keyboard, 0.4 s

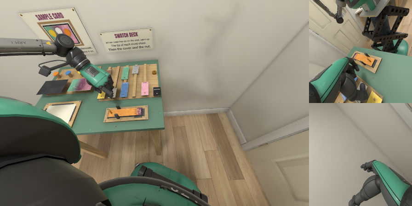R 285 -11 270, -48 4 88, 87 -11 48, 96, tips 15 -12 123, 21 106 124, 4 106 125, -13 107 122, -28 104 102. L -245 383 316, -1 100 0, -87 0 49, 25, tips 17 -19 107, 16 -74 107, 6 -44 74, -10 -41 66, -21 -40 59. Base. Head 23 47. Camera 1244, -5 82 56, 100 7 0

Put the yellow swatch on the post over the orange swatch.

L> a34 f17 w30 q25
